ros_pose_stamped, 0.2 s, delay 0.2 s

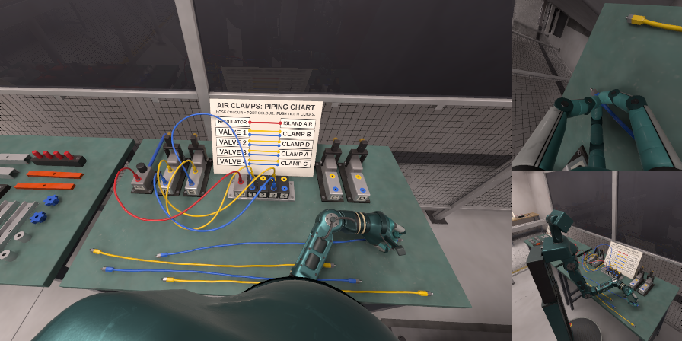R 523 -215 56, 35 -70 -62, -28 55 -79, 0, tips 0 0 147, 10 6 150, -10 6 150. Base. Head 30 51. Camera 96 38 690, 54 32 -78, 50 -86 0
pose: {position: {x: 0.5227, y: -0.2147, z: 0.0561}, orientation: {x: -0.207, y: 0.875, z: -0.426, w: 0.101}}
gripper: {position: 0.0000}
thumb: {thumb_x: 0.0000, thumb_y: -0.0001, thumb_z: 0.1474}
index: {index_x: 0.0102, index_y: 0.0059, index_z: 0.1500}
middle: {middle_x: -0.0099, middle_y: 0.0057, middle_z: 0.1502}
base: {forward: 0.0000, left: 0.0000, turn_left: 0.000}
head: {pan: 0.528, tilt: 0.889}

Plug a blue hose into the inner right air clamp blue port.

pose: {position: {x: 0.5254, y: -0.2117, z: 0.0582}, orientation: {x: -0.205, y: 0.881, z: -0.415, w: 0.095}}
gripper: {position: 0.0325}
thumb: {thumb_x: 0.0000, thumb_y: 0.0209, thumb_z: 0.1305}
index: {index_x: -0.0228, index_y: -0.0131, index_z: 0.1200}
middle: {middle_x: 0.0235, middle_y: -0.0140, middle_z: 0.1197}
